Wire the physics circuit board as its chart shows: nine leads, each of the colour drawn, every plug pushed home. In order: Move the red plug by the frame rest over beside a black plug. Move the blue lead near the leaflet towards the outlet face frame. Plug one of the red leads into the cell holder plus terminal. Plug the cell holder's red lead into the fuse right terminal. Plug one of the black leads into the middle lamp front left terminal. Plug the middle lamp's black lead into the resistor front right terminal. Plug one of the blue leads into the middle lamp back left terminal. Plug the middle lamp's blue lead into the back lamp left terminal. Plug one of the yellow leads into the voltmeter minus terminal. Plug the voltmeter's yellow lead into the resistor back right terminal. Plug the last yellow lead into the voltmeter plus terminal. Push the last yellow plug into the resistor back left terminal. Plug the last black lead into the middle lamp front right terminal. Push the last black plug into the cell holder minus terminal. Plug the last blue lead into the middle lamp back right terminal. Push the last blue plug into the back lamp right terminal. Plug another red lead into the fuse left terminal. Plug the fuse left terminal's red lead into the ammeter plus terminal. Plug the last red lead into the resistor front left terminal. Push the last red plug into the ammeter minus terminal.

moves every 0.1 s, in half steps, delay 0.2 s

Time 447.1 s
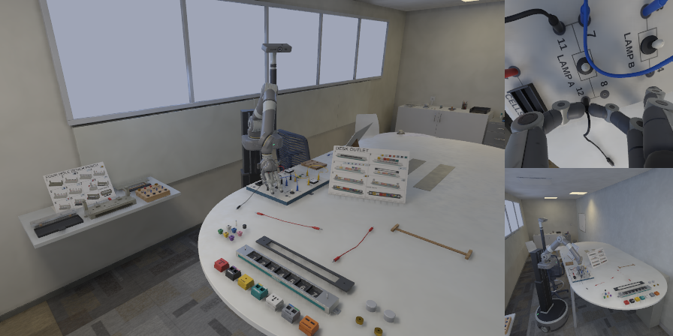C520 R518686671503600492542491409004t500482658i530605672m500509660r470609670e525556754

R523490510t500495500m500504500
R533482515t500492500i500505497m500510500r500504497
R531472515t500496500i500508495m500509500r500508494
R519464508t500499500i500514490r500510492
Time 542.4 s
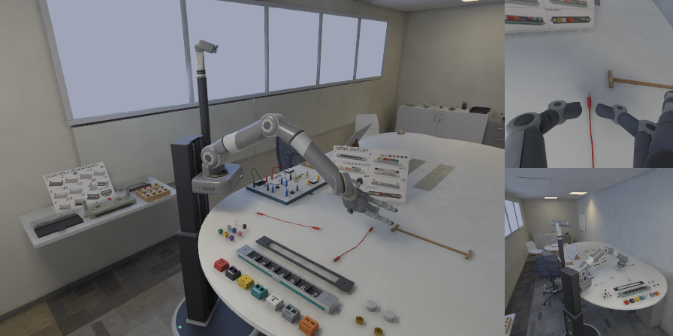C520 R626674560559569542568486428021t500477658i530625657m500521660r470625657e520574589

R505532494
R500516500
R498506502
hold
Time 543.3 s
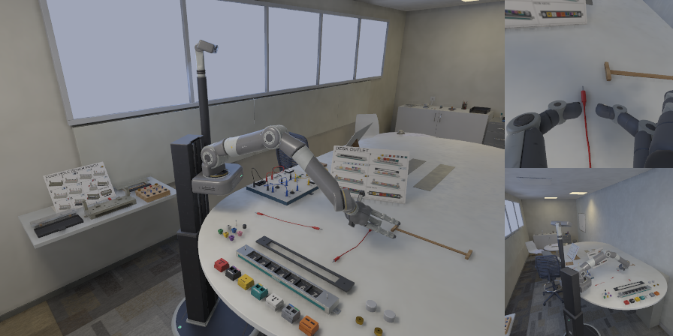C520 R628684557562565543565487425021t500477658i530625657m500521660r470625657e522586582

R522524520500486500500
R520526520500486500500
R519528518500488500500
R513530511
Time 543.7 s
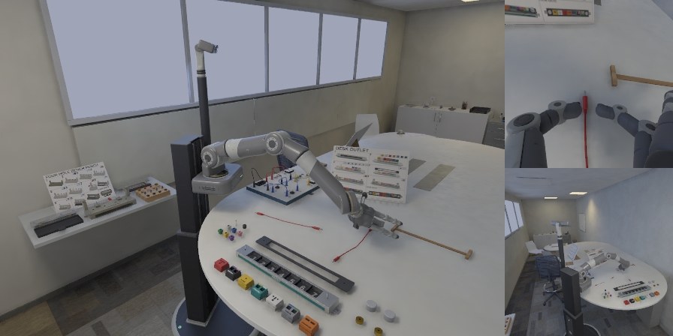C520 R632688561558565549571487431021t500477658i530625657m500521660r470625657e525594582

R506530505
R502520502
R500512500t500505500m500496500
R500504498t500506500m500495500
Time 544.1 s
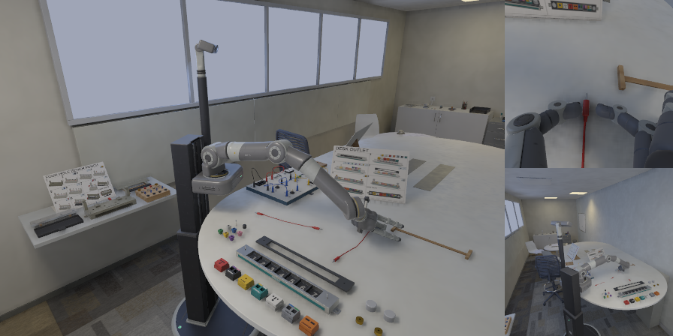C520 R635695564555565552575488435021t500477658i530625657m500521660r470625657e528603581

Rm500495500
R498500500t500504500m500495500
Rt500503500m500495500
Rt500503500m500495500
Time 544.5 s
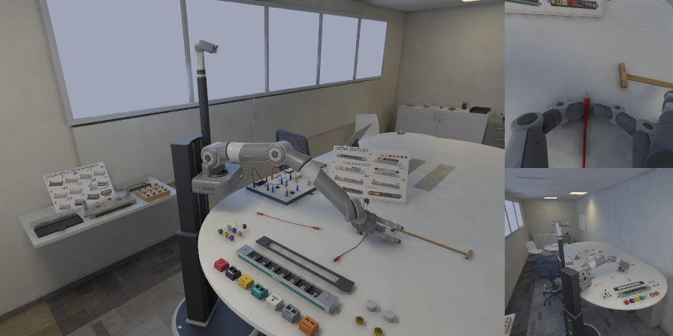C520 R635696564556565552575487435012t500481658i530625657m500517660r470625657e528605581

R500500500500498500500t500503500m500495500
Rt500504500m500495500
Rt500501499i500499501m500496498
Rt500507495i500495504m500487492r500497503
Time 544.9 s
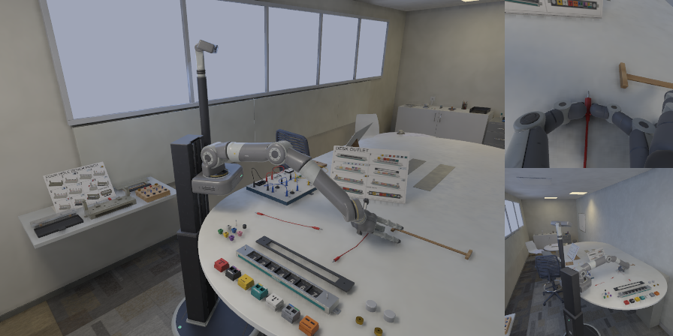C520 R635696564555565552575487436005t500484658i530625657m500512660r470625657e528605581

Rt500512491i500493506m500479485r500493506
Rt500514490i500493506m500477483r500492507
Rt500516490i500492506m500475483r500492507
R500498502i500492506r500492506
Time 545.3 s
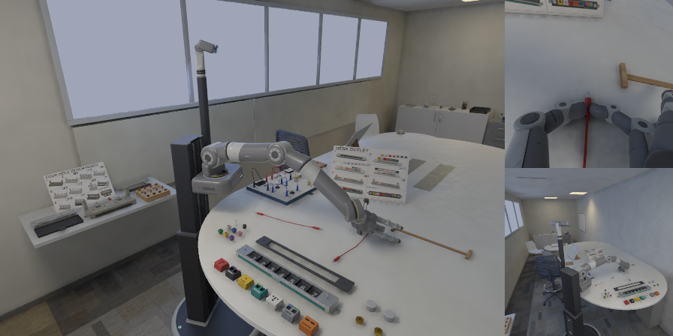C520 R635696564555565552576487436004t500484658i530621660m500512661r470623658e528605581

R500494502i500492506r500490507
R500486502i500492505r500491507
R500482502i500492505r500492506
R500486500i500493504r500492505
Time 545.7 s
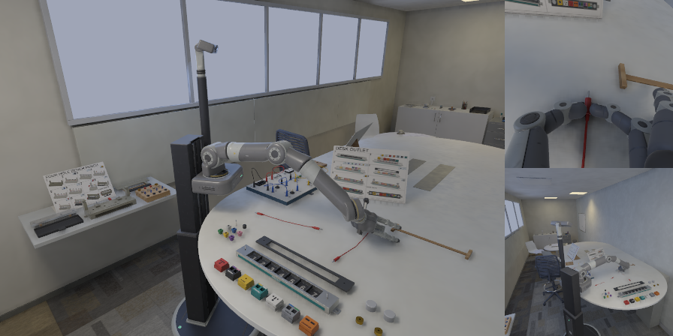C520 R635696564556565552575487436004t500484658i530612667m500511661r470617663e528604581

Ri500492504r500493504
Ri500493504r500494504
Ri500494503r500493504
Ri500495502
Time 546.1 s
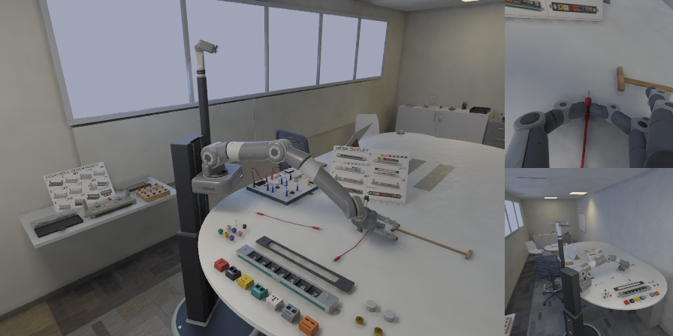C520 R635693564555565552575487436004t500484658i530603672m500511661r470607670e527602581

Rr500497501
Ri500497501r500498501
Rr500497501
hold
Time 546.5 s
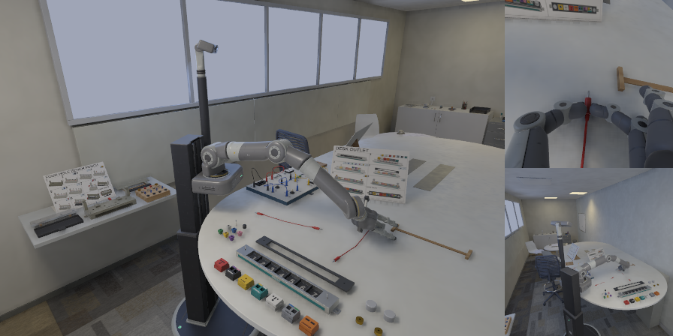C520 R635693564555565552576487436004t500484659i530596676m500511661r470601674e527603581

R500492500
R498484500r500496502
R496474502498500500500
R496464502494500499500
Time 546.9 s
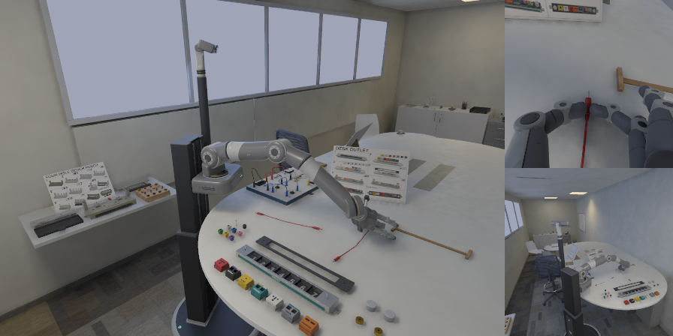C520 R635692564555565552575487436004t500484659i530595676m500511661r470598675e527602581

R494452503490498499500
R490442505488496497500
R486430505486494497500e489430533
R481422506482494498500e485422537
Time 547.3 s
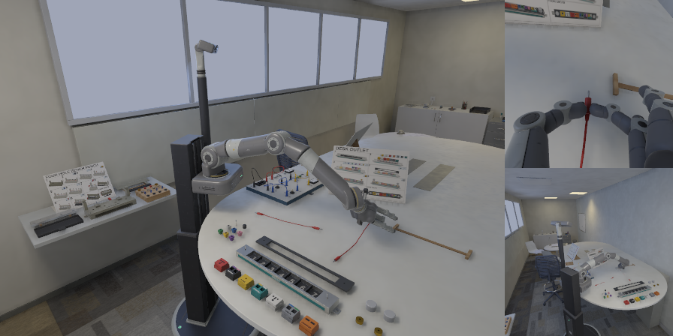C520 R634683564556567549576483437004t500484659i530595676m500511661r470596676e526593583

R479410510478494498500e474410540
R473402512476492498500e466406545
R465396513472490498500e459406551
R459394514470488497500e449406558
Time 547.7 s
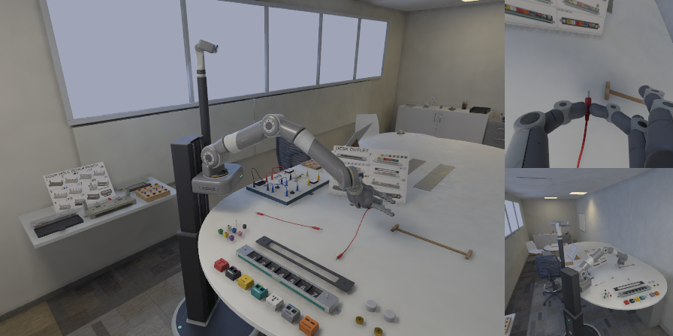C520 R630665565556572541578472443004t500484659i530595676m500511661r470595676e522575591

R452394520468486497500e442410561
R448396523468486499500
R445402529468486499500
R442408537468484501500
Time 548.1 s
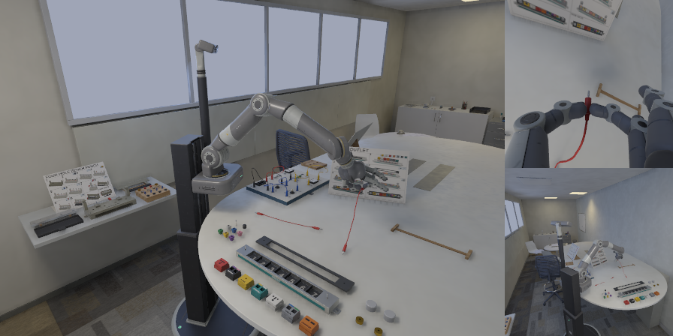C520 R620642569555578528581458459004t500484659i530595676m500511661r470595676e510553604

R440414547470484501500
R439420555472484502500
R436426563472484502500
R436430569472482503500
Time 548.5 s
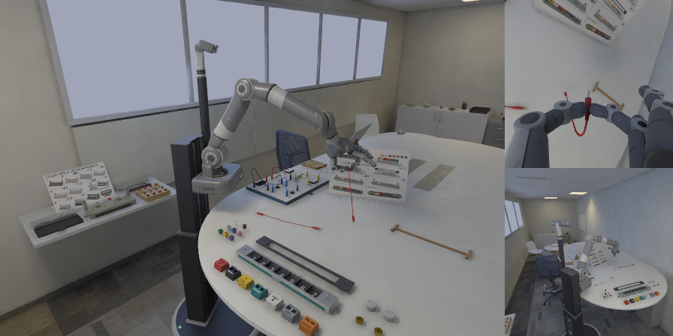C520 R607622578554583515583449479004t500484659i530595676m500511661r470595676e492537617

R437436577474482504500
R440440583474482504500
R440446591473482506500
R441450597475482506500
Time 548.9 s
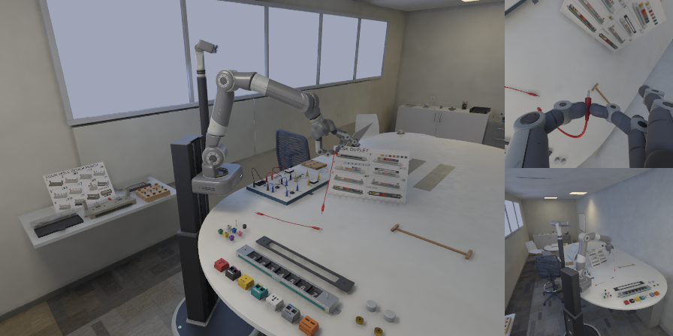C520 R592607593553585504585447501004t500484659i530595676m500511661r470595676e469527627

R445456600478482504500
R447460602480480504500
R449464604480480504500
R452466606479480506500
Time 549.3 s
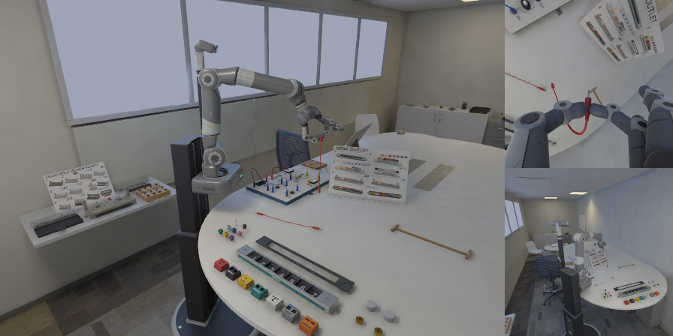C520 R579596615552585496584450523004t500484659i530595676m500511661r470595676e448525630

R456472609481480506500
R460476611484480505500
R462480611484478505500
R466482611486478503500
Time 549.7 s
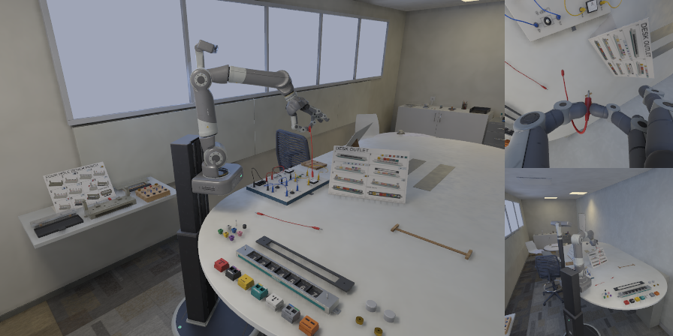C520 R568589638551586491580458543004t500484659i530595676m500511661r470595676e437525630

R470486614488480503500
R472490614488478503500
R474492612488478503500
R472494612488478503500
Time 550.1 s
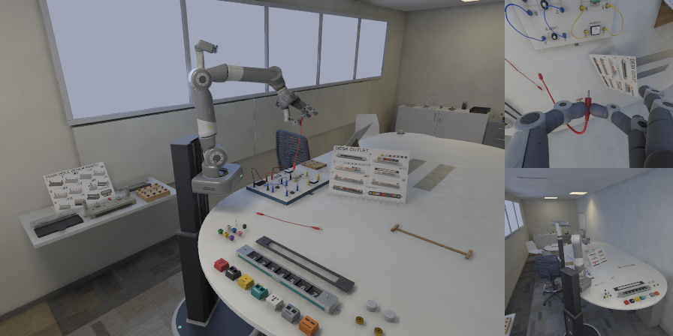C520 R561586664551586489572465560004t500484659i530595676m500511661r470595676e435525631

R476496612488478501500
R480498613490476501500
R484500611492476501500
R486502609492478499500
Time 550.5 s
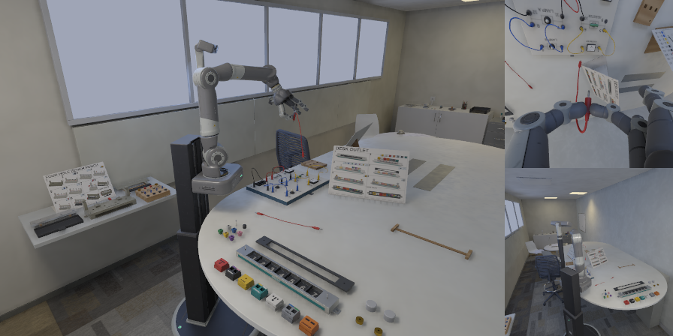C520 R555584689551585489561472574004t500484659i530595676m500511661r470595676e441525634

R490504610490476497500
R494506610490476497500
R498510608492476497500
R505514607492476497500
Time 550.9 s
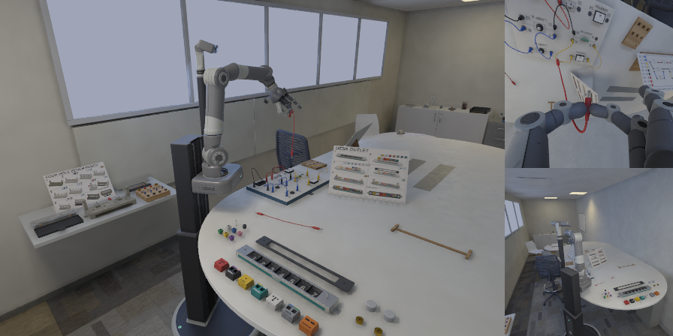C520 R552585714554584492546479586004t500484659i530595676m500511661r470595676e453525640

R509518605492476497500
R511524605492476495500
R513532600491478493500
R516538592491478493500
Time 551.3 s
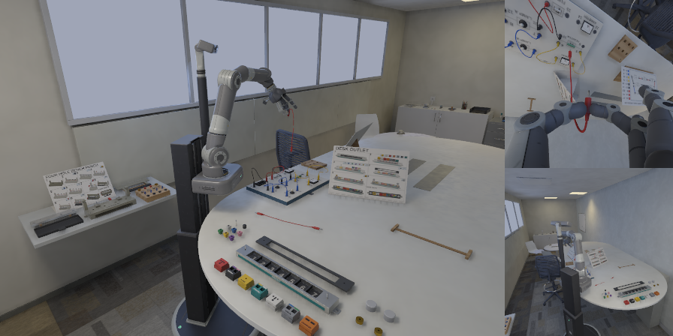C520 R553588735555583496532484593004t500484659i530595676m500511661r470595676e469529651

R518548586493476493500
R521556580493476493500
R520560572491480493500
R518562566493482493500
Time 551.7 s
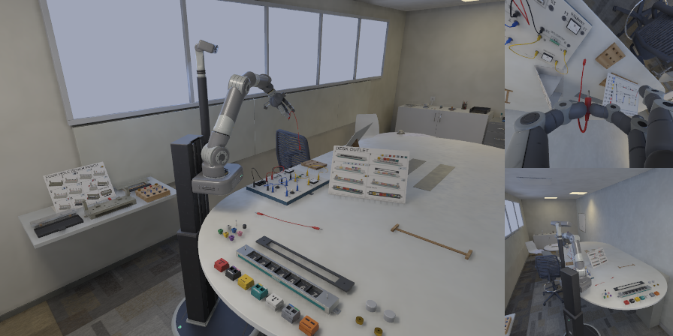C520 R557598759559581500513491599004t500484659i530595676m500511661r470595676e480537665

R517560556493482493500
R518558542494486495500
R515554531496488496500
R514550525496490496500
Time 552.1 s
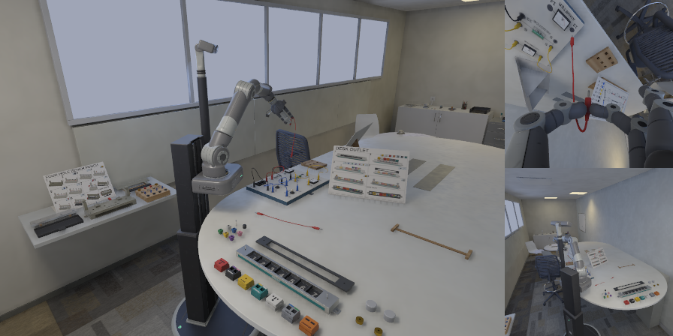C520 R561612773562578502499498600004t500484659i530595676m500511661r470595676e487546678

R510542519496492498500
R509534515498494498500
R507524511
R503514506
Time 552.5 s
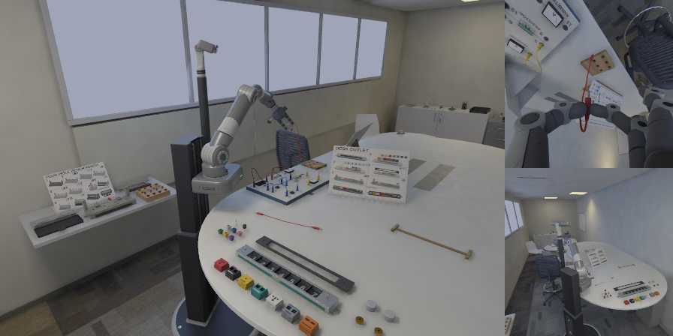C520 R564622779564577503493502600004t500484659i530595676m500511661r470595676e490552684

R500506502
hold
R500500498
hold
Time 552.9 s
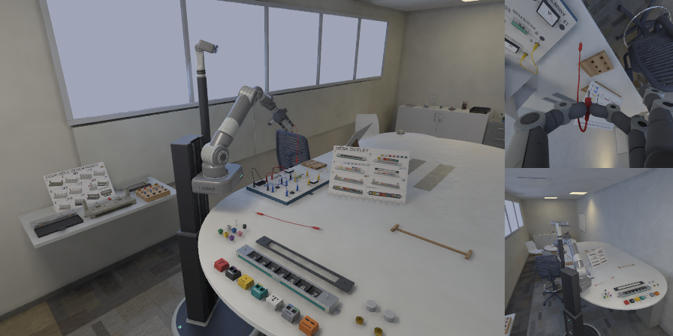C520 R565625781564577504492502600004t500484659i530595676m500511661r470595676e491554685

hold
hold
hold
R500498500498500500500
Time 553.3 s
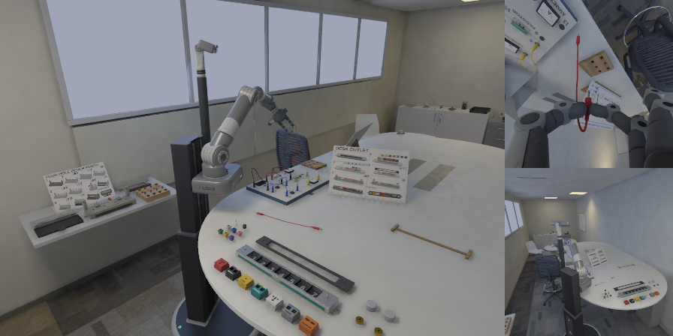C520 R565625781564577504492501600004t500484659i530595676m500511661r470595676e491554685

hold
hold
R500500498
hold
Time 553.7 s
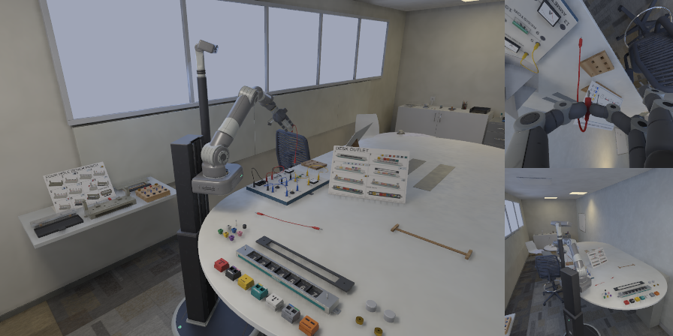C520 R565625781564577503492502600004t500484659i530595676m500511661r470595676e491554686

hold
hold
hold
hold
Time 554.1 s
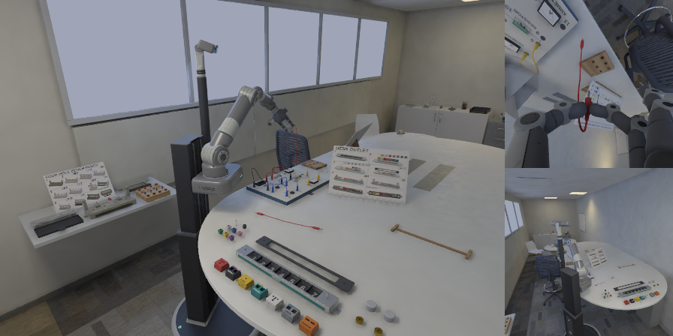C520 R565625780564577503492502600004t500484659i530595676m500511661r470595676e491554686

hold
hold
hold
hold
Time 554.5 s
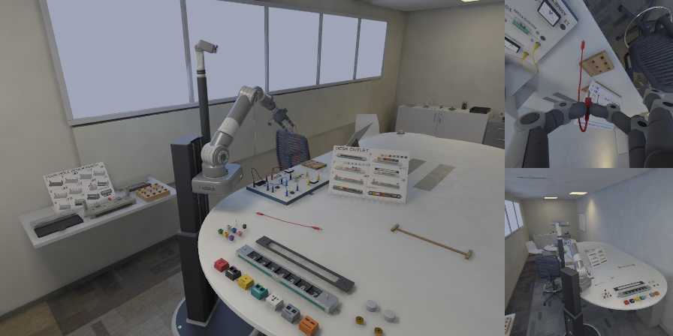C520 R565625780564577503492502600004t500484659i530595676m500511661r470595676e491554686

hold
hold
hold
hold
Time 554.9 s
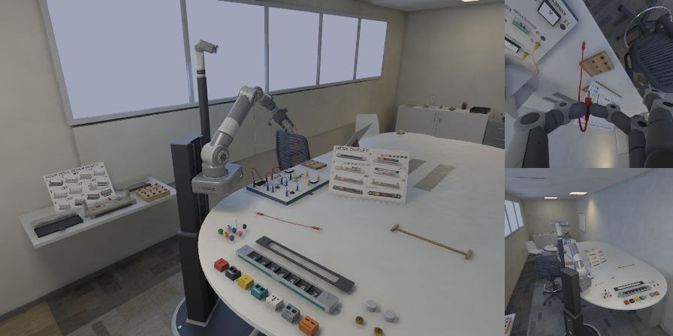C520 R565625780564577503492502600004t500484659i530595676m500511661r470595676e491554686

hold
hold
hold
hold
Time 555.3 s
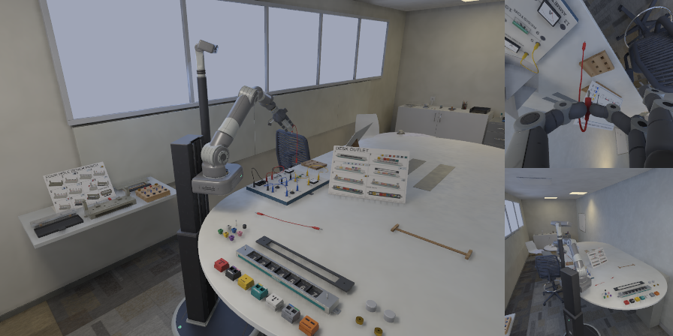C520 R565625780564577503492502600004t500484659i530595676m500511661r470595676e491554686

hold
hold
R504502504
R507504511
R511508517
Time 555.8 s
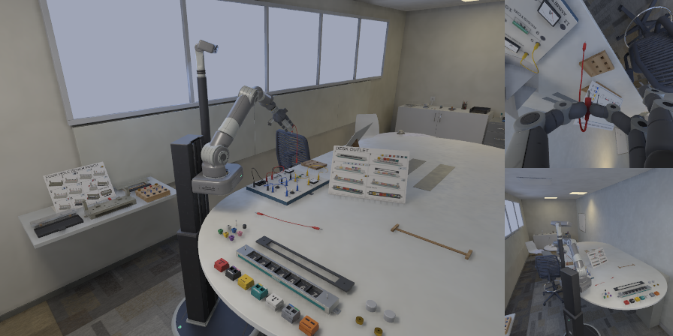C520 R565625780564577503492502600004t500484659i530595676m500511661r470595676e491554686

R512512519
R510518519
R509522517
R505528510
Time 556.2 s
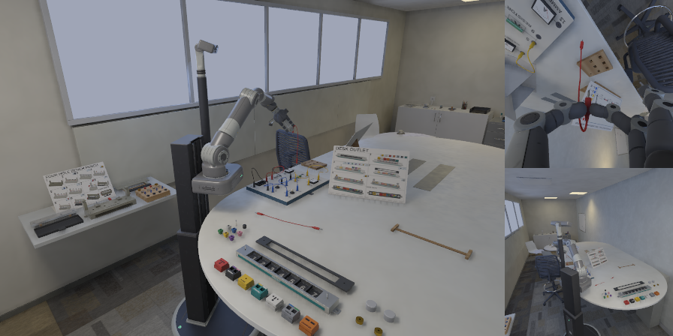C520 R567627784564577503492503600004t500484659i530595676m500511661r470595676e493558689

R502532504502502498500
R495540491
R490544481
R485546471
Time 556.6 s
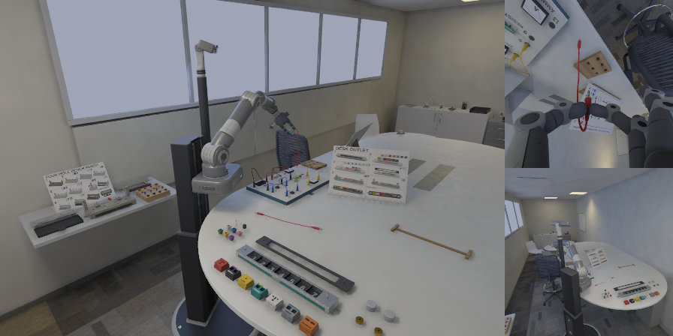C520 R568634787564577503493502600004t500484659i530595676m500511661r470595676e494562692

R477550460
R471554445
R466554433
R461554424500502502500
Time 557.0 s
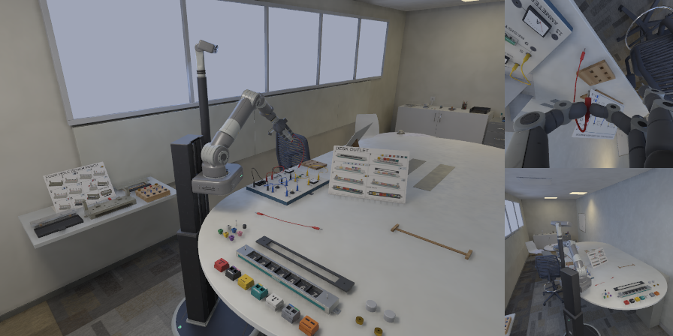C520 R565645781565576503493502600004t500484659i530595676m500511661r470595676e494559689

R459554418
R457552414
R456548410
R458542412
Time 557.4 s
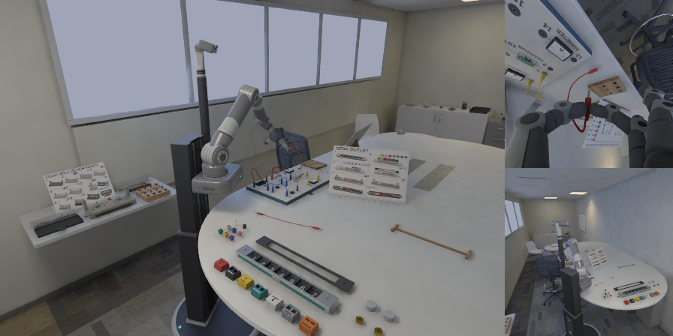C520 R557657764564576503494501600004t500484659i530595676m500511661r470595676e491551681

R459538420e490480475
R464534429498502500500
R470530435
R473526445500502502500
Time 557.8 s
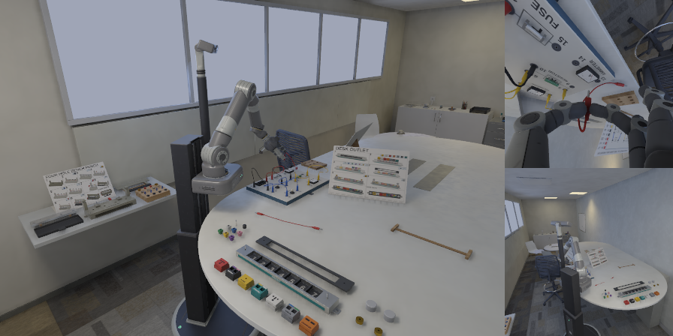C520 R547667745564576503494501600004t500484659i530595676m500511661r470595676e488544674

R478522456500502502500
R483526468
R490528479
R493528487
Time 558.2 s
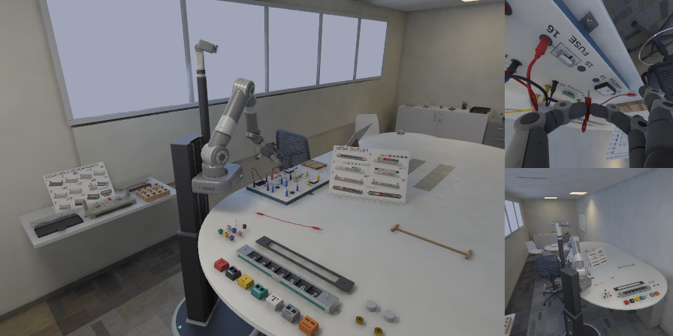C520 R541673732564577502495501600004t500484659i530595676m500511661r470595676e486542671

R495526491
R498518496
R500512498
hold
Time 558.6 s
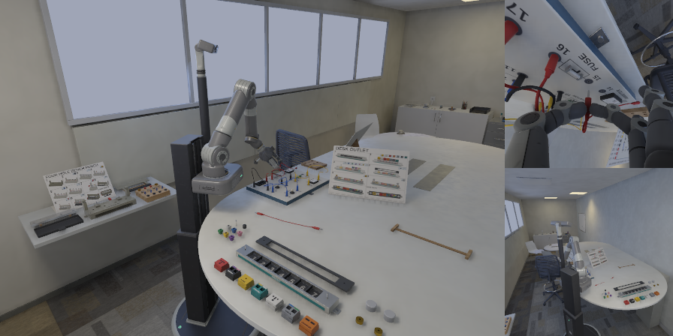C520 R539679729564577502495502600004t500484659i530595676m500511661r470595676e487544673

hold
hold
hold
R500500500
hold
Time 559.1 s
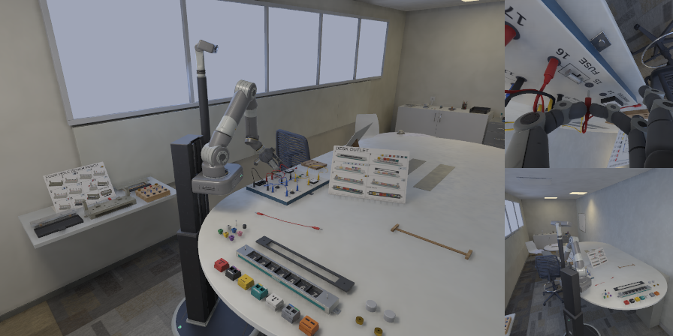C520 R539681729564577502495502600004t500484659i530595676m500511661r470595676e488545674

hold
R500510500
R500518500
R502516500
R504510500
R504506500
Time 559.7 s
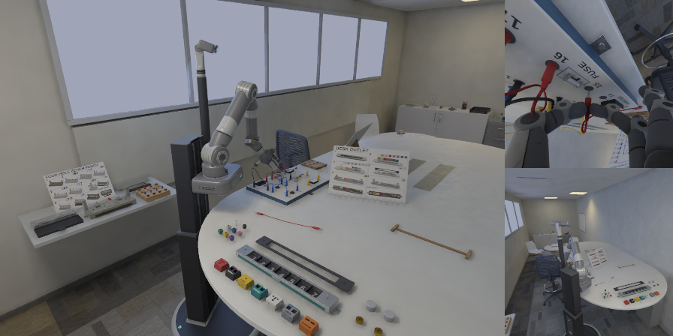C520 R539683729564577502495502600004t500484659i530595676m500511661r470595676e489546676

hold
R502504500
R500506498
hold
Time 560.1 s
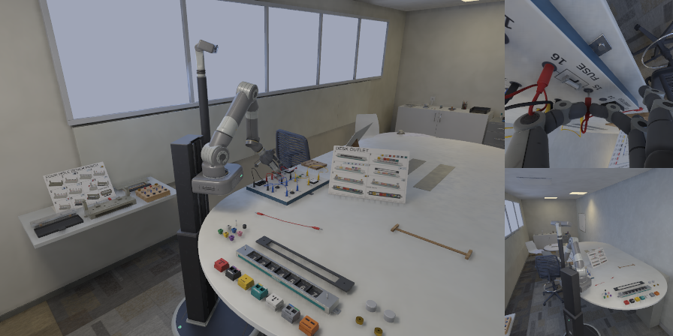C520 R540684729564577502495502600004t500484659i530595676m500511661r470595676e490547677

hold
hold
hold
hold
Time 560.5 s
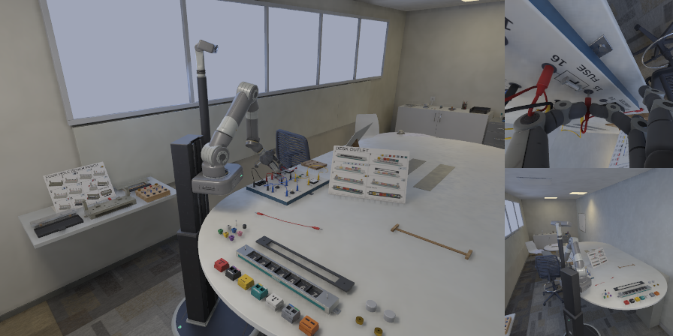C520 R540685729564577502495502600004t500484659i530595676m500511661r470595676e491547677

R498502500
R496502500
R496502500
R496502500
R496504500
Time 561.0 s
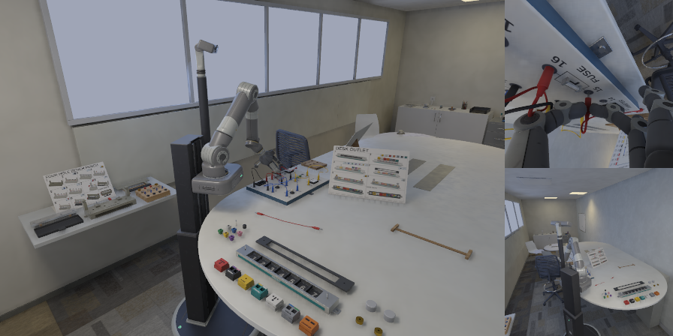C520 R540685729564577502495502600004t500484659i530595676m500511661r470595676e491547677

R498506500
R498510500
R498514500
R500512500
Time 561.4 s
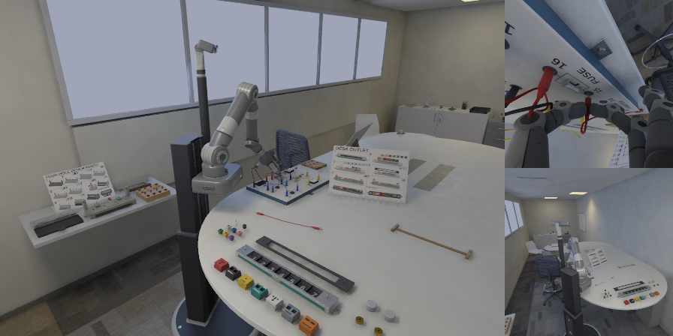C520 R539686729564577502495502600004t500484659i530595676m500511661r470595676e491548677

R498508500
hold
hold
hold
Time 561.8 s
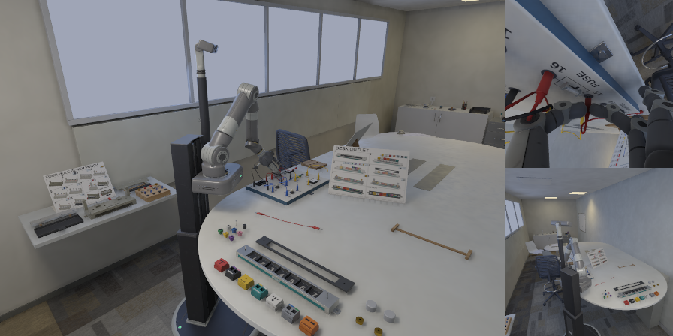C520 R539687729564577502495502600004t500484659i530595676m500511661r470595676e491548678

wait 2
R500504500t500515491i500502499m500477485r500502499
R500502500500500504500t500507495i500514493m500489492r500514492
R500498500498494520500t500498499i500517491m500503498r500522487
R502494498499488536500t500494500i500522487m500508499r500519488
R504488498500488540500t500494500i500516489m500509500r500516489
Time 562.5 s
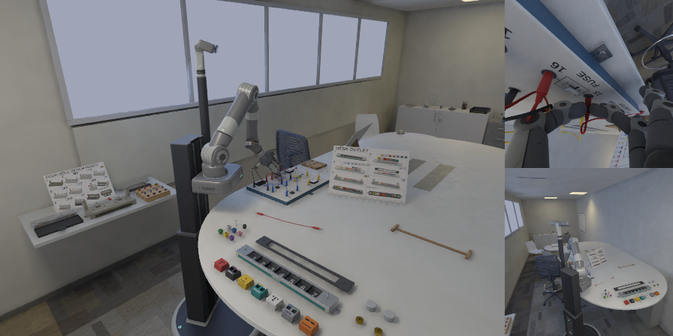C520 R539687729563577502495502600004t500484659i530598675m500511661r470598675e491548678

R506482501503488538500t500494500i500513490r500511491
R506486503503488538500t500497500i500508493m500503501
R508490503500488540500t500499499
R510494503500488542500t500501500i500502498
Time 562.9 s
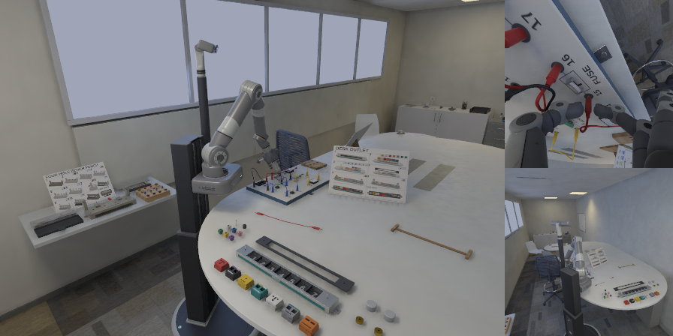C520 R539685729540592506485500599017t500479658i530620661m500519660r470621660e496545665

R512498501500486544500i500502498m500499500
R510500501500486542500t500505501i500502498m500495500
R506500503502492526500t500505500
Rm500495500
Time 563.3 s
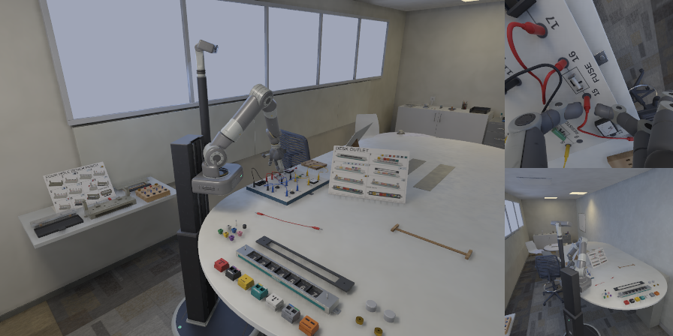C520 R540684729510599507476495597018t500479658i530622659m500520660r470625657e511551652

Rt500504500m500495500
Rt500503500m500495500
Rt500499500m500495500
Rm500495500
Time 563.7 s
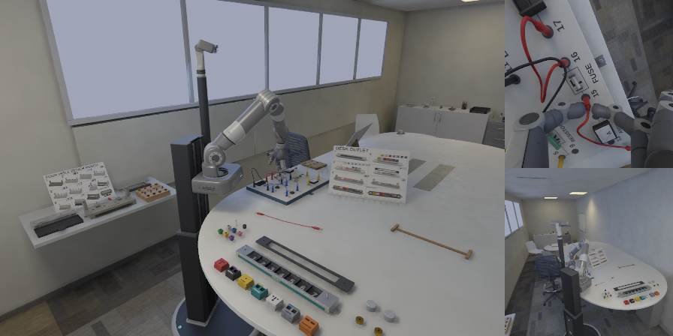C520 R540684730498600508474492596008t500483658i530622660m500514660r470625657e517556648

Rt500503498i500502498m500496498r500499501
Rt500508496i500499501m500491494r500494505
Rt500512494i500495504m500486491r500493506
Rt500512494i500492506r500493506
